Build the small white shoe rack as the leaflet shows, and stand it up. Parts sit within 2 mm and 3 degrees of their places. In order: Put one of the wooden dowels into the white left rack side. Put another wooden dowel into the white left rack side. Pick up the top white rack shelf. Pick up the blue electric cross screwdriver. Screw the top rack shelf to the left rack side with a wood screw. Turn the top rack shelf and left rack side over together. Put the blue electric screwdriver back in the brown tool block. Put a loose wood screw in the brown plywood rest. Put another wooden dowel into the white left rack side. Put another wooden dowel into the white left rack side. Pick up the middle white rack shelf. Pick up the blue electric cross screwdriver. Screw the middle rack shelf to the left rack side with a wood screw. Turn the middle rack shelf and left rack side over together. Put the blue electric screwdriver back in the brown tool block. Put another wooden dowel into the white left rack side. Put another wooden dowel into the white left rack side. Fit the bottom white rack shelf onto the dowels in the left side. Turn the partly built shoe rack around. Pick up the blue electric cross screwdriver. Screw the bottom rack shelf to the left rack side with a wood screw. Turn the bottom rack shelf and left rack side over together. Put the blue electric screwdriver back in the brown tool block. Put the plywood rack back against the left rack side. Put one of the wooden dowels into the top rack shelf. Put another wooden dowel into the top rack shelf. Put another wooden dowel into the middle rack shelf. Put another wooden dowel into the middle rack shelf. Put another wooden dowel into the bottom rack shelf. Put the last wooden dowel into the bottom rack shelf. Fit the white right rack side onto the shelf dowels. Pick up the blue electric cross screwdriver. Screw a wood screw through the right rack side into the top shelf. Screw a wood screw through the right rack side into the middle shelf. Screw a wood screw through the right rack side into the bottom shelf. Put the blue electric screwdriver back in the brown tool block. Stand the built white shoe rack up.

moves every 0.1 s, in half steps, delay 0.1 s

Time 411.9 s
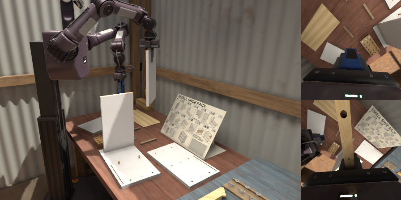C518 R498554592501600500597499475016e441478538 L453605621501600500477500403042e441508687

L559458593e437490567
L559458593e443492552
L559456591e451494539
L559456591e457486526
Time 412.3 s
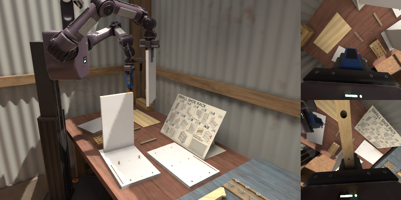C518 R498554592501600500597499475016e441479538 L467596642501600500478500403042e427506701

L559456591e466478515
L554458583e477484509
L531474552e490492503
L508490515
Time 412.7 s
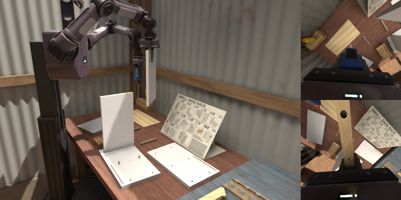C518 R498554592501600500597499475016e441478537 L478589659501600500478500403042e421503704

hold
R495494495
hold
hold
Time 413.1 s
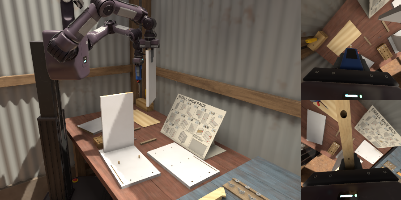C518 R498554591501600500597499475016e441478537 L478589659501600501478501403042e421503704

hold
L497496496
hold
hold
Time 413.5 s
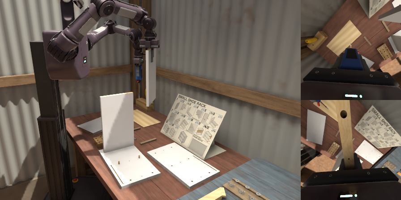C518 R498554592501600500597499475016e441478537 L478589659501600500478501403042e421503704

hold
hold
B500497501
L496496499 B500490502
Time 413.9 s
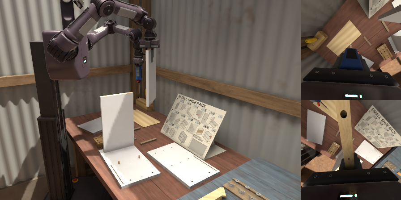C518 R498554592501600500597499475016e441478537 L478589659501600500478501403042e421503703

B499480504
B498469505
B498459507
B498451508
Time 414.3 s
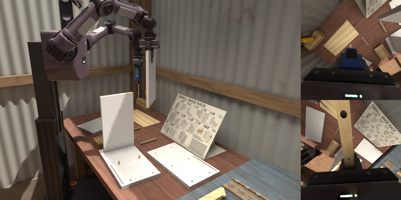C518 R498554584501600500597499477016e441478529 L477589651501600500479500402042e420503696

B498445510
B498440511
B498437511
B497436511
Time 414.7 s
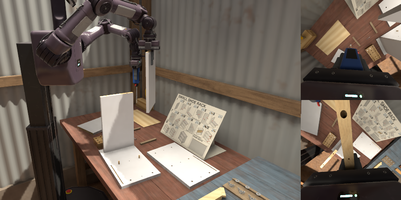C518 R498554559501600500598499480016e444478502 L475589625501600500482501402042e416503667

B497436511
B497437511
B498441511
B498447510
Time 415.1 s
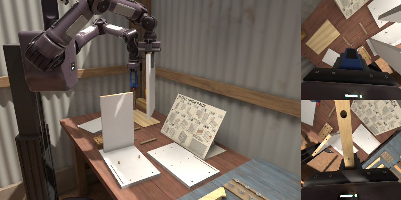C518 R498554538501600500599499483016e445478483 L473589603501600501485501401042e413503647

B498454508
B498463506
B499472505
B499482504
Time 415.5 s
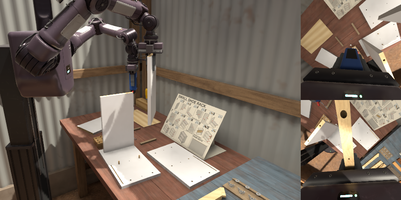C518 R500554521501600500599499485016e448479464 L473589586501600501488501401042e412503628

hold
hold
hold
hold
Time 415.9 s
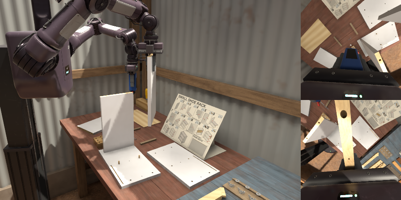C518 R500554520501600500599499486016e449478460 L473589585501600501488501401042e411503623

hold
hold
R478516487504514499500 L497494492
R456540488504528499500e514508468
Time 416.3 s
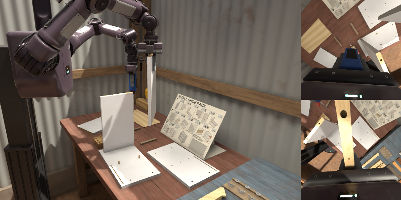C518 R499554520501600500599499484016e449478460 L473589585501600501488501401042e411503623

R442556488502534502500e518514467
R438560486500540502500e526526468
R437564484502542502500e530534468
R437564482503542504500e530536472
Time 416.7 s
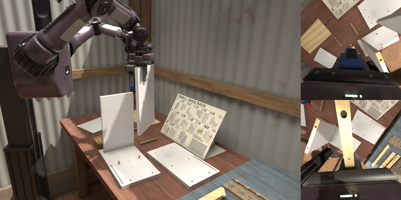C518 R488568518502600500590498457016e453482451 L473589585501600500488501401042e411503623

R437564482503544504500e529538478
R437564482502544502500e526540484
R439560484502540502500e525540489
R442556486503538504500e521538493
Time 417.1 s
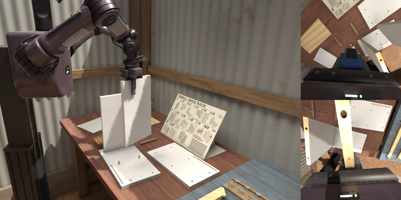C518 R473585514501600500569499427016e460492444 L473589585501600501488501401042e411503623

R448548487502534502500e520540497
R458540488500528502500e520542499
R470530490500520502500e514530502
R481526493502512500500
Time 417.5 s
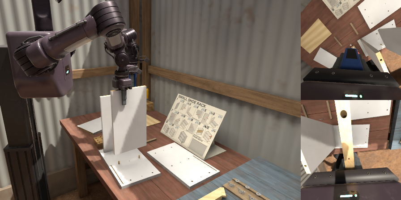C518 R465595512499600500552500415016e463498443 L473589585501600500488501401042e411503623

R489526495502506498500
R494526497
R498524498
R500520498
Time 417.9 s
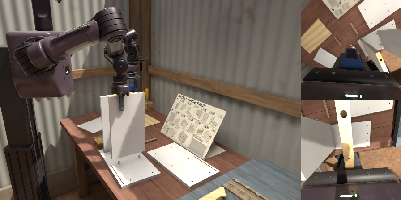C518 R463602512499600500549500413016e465502443 L473589585501600501488501401042e411503623

R497510496
hold
hold
hold
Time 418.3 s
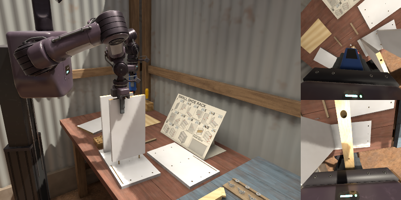C518 R463605512499600500549500413016e466505444 L473589585501600501488501401042e411503623

hold
R498494498
hold
R498494498
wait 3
R498500502
R499504506500500498500
hold
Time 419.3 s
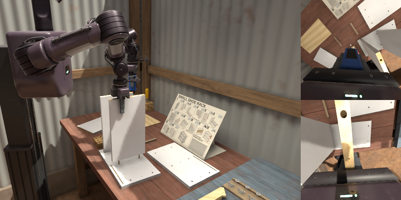C518 R463605512499600500549500413016e466505444 L473589585501600501488501401042e411503623

hold
hold
hold
hold
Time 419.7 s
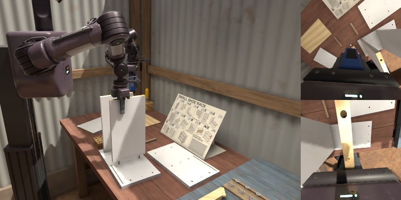C518 R463606513500600499549500413016e467505446 L473589585501600500488501401042e411503623

hold
R499494496
hold
hold
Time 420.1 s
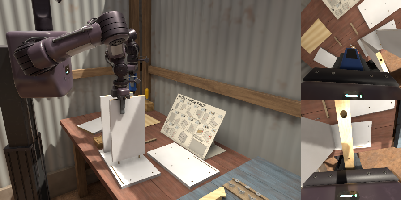C518 R463606513500600499549500413016e467505445 L473589585501600501488501401042e411503623

hold
R498496500
R496498501
R496502501
R498506498
R498508498
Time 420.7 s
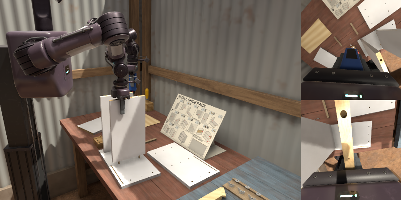C518 R463606513500600499549500413016e467506446 L473589585501600501488501401042e411503623

R497508496
hold
hold
hold
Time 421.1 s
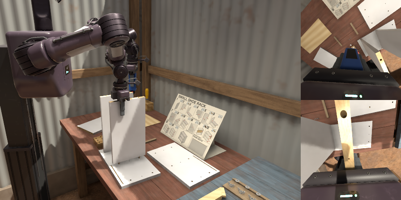C518 R463608513500600500549500413016e467507446 L472589585501600501488501401042e411503623

R500504500
R509508505
R513514506
R493518495
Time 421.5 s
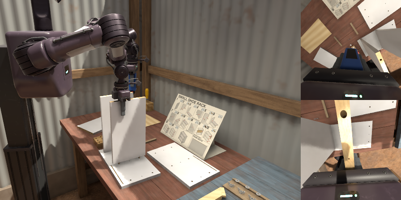C518 R464608514498600499549500413016e467507448 L472589585501600501488501401042e411503623

R475522483
R497522494
R519522507
R500524498
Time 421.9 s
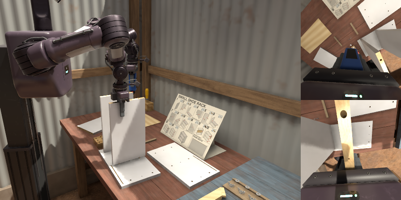C518 R464609513499600499549500413016e468508446 L473589585501600501488501401042e411503623

R478524487
R497524496
R517524508
R500524498
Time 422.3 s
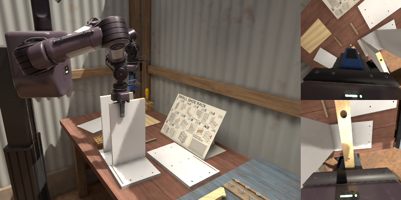C518 R464610513500600499549500413016e468509447 L473589585501600501488501401042e411503623

R480526487
R495526497
R515526506
R498526498
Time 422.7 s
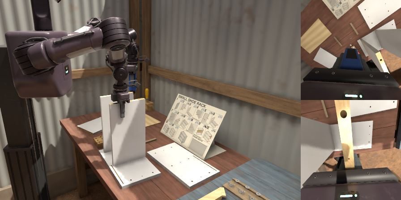C518 R464611514499600499549500413016e468510447 L472589585501600501488501401042e412503623

R480526487
R495526497
R513526506
R497526496
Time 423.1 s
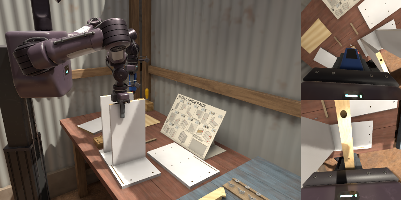C518 R464611514500600499549500413016e468511447 L472589585501600501488501401042e412503623

R480526487
R495526497
R513526506
R497528496
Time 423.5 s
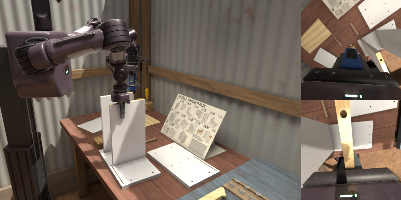C518 R464612514500600499549500413016e469511447 L472589585501600501488501401042e411503623

R480528487
R491528493
R509530505
R497530496
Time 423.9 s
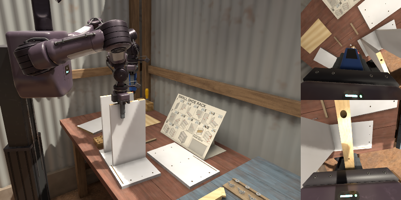C518 R464612513500600500549500413014e469512447 L472589585501600501488501401042e411503623

R480528487
R491530493
R509530505
R497530496
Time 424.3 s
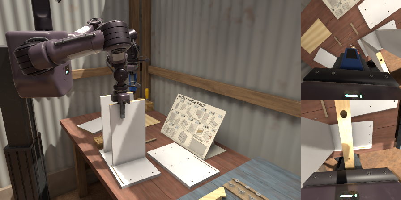C518 R464612514500600500549500413016e469512447 L472589585501600501488501401042e412503623

R478530485 L502498500
R480528487
R493530495
R500530498
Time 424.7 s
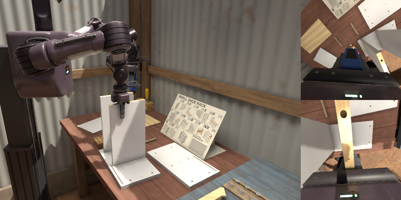C518 R463612513500600500548500412016e469513446 L473589585501600500488501401042e411503623

hold
hold
hold
R501514494502498500500
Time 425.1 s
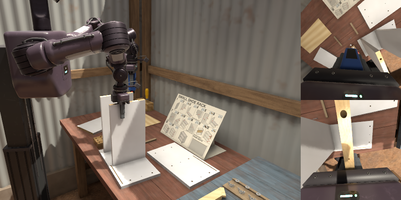C518 R463612513500600500548500412016e469513446 L472589585501600501488501401042e411503623

R504498487504498501500
R509486479508498503500
R513474474513502506500
R514462484521510509500
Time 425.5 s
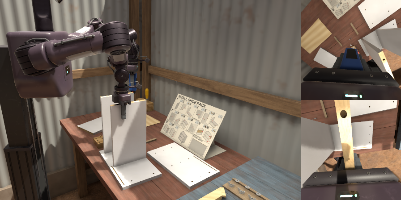C518 R465612510499600501549501413016e469513442 L473589586501600500488500401042e411503623

R512456502530516510500
R509460521531522508500
R506466531529524506500e490510459
R504470532527524504500
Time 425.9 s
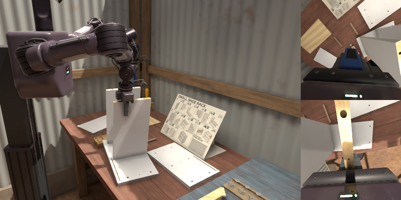C518 R469606512493599515533516407016e467513431 L473589585501600501488501401042e411503624

R501470524529524504500
R499470506533522504500
R498470486535516503500
R502474453537508505500
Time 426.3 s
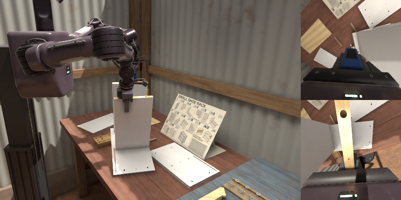C518 R469603514495596528518528406016e466516425 L473589586501600500488500401042e411503623

R506476426541502504500
R508482414543502506500e402540360
R510488414543504506500
R511496416543504506500
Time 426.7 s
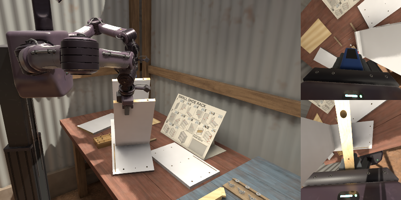C518 R472600496492586550515551415016e447523394 L473589585501600501488501401042e411503623

R509502416543502506500
R509510416543502506500
R509518418543502506500
R507526418543502506500
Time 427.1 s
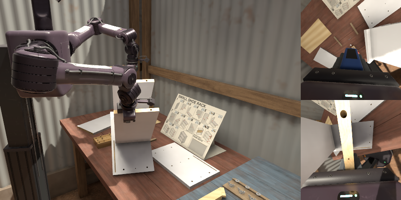C518 R475601479489574567513568428016e431529382 L473589585501600501488501401042e411503623

R505532421541502506500
R506538425541502506500
R502544429541502506500
R503550435541502504500
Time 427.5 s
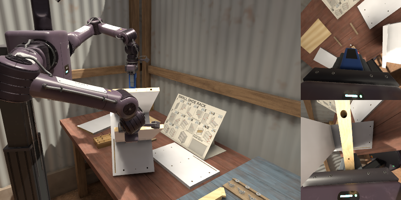C518 R478608460487554583510584447016e421532378 L473589584501600501488501401042e411503623

R503552435537500505500
R505552437533498504500
R504554441531498504500
R503554449529498502500
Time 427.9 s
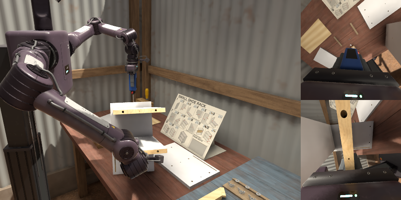C518 R480620445486530594505595470016e425537380 L473589584501600501488501401042e411503623

R500552458527498502500
R501554464526498500500e524596541
R500556468524498501500e524608553
R497550476520498501500e523600563
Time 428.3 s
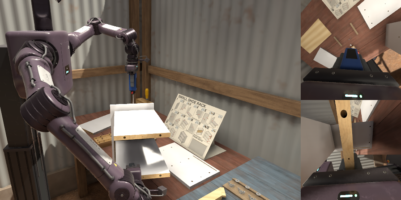C518 R482632433485510598502600491016e432554387 L473589584501600501488501401042e411503623

R496538488514496500500e523580565
R494522499508496499500e519550550
hold
hold
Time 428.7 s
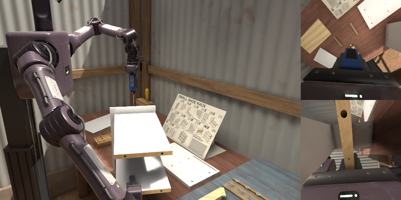C518 R483639429486499599500600501016e435571399 L473589584501600501488501401042e411503623

hold
hold
hold
L497514494488498498500
L496532484471494494500
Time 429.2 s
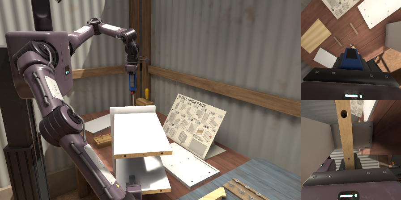C518 R483639429486500599500600501016e435571399 L473589584501600500488500401042e410505624

L493548477459492494500
L494556473451492493500e457572536
L496564468443492494500
L495568464439490494500
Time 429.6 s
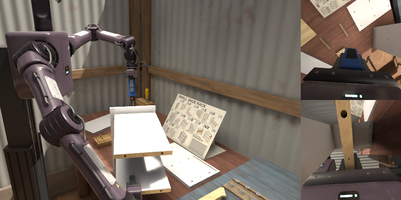C518 R483639429486500599500600500016e435571399 L473601578506594468493468405042e400519632

L495568464437490495500
L495566464435490495500
L493566467435492497500
L494564471437492497500
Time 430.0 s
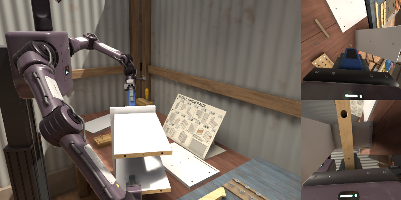C518 R483639429486500599500600500016e435571399 L473616569512569428498428431042e397531634

L494558473439494498500
L492554475443496500500
L493548477449498499500
L491544479456498500500
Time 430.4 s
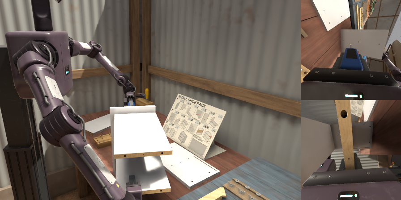C518 R483639429486500599500600500016e435571399 L472628564515536408500407463042e402543632

L492536483462498499500
L492530485466500501500
L494522487476500499500
L496514486484500500500
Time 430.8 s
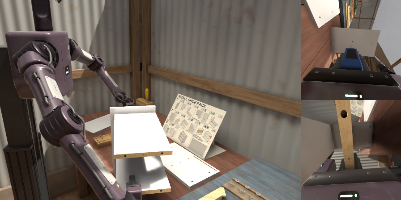C518 R483639429486500599500600500016e435571399 L471636560516508402500400492042e405563624

L499506480490500499500
L500500472
L502496469
L501498476
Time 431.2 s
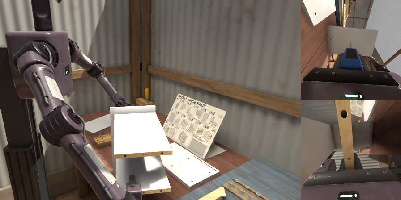C518 R483639429486500599500600500016e435571399 L472639556516500401500400500042e405570620

L500498486
hold
L496496501
hold
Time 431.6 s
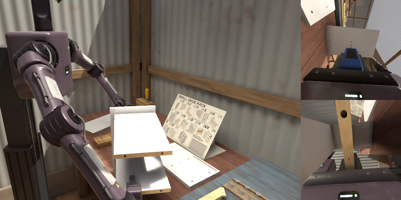C518 R483639429486500599500600501016e435571399 L472639552516500401500400500042e406570619

hold
hold
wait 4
L498496498
L501496494
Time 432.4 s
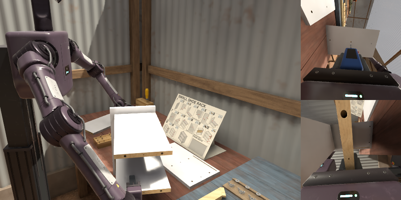C518 R483639429486500599500600501016e435571399 L472639552516500401500400500042e406570619

L501496492
L501496492
L501496492
L501498492
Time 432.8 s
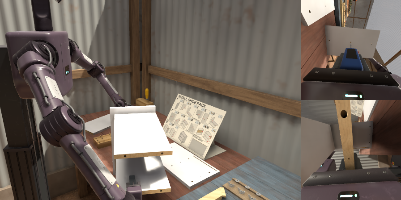C518 R483639429486500599500600501016e435571399 L473638550516500401500400500042e407570619

L501498492
L501496492
L501496492500500500500
L499496492
